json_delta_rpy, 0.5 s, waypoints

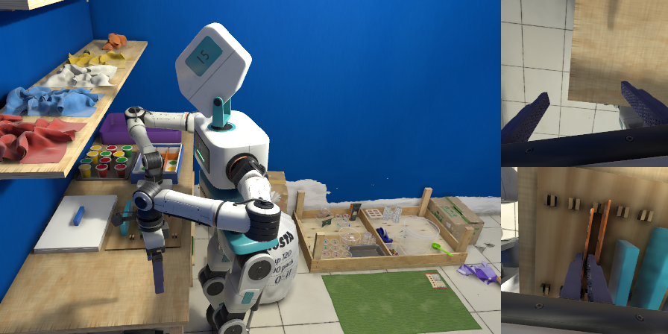R 309 -83 40, -1 0 -100, 97 -25 -1, 10. L 380 350 161, 0 0 -100, 0 -100 0, 128. Base. Camera 462 1201 956, -35 -81 -47, -93 37 5

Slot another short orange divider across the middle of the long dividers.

{"right": {"position": {"x": 0.0, "y": 0.0, "z": 1.0}, "rotation": {"roll": 0.0, "pitch": -0.1, "yaw": 0.0}, "grip": 0.00}, "left": {"position": {"x": 0.0, "y": 0.0, "z": 0.4}}}
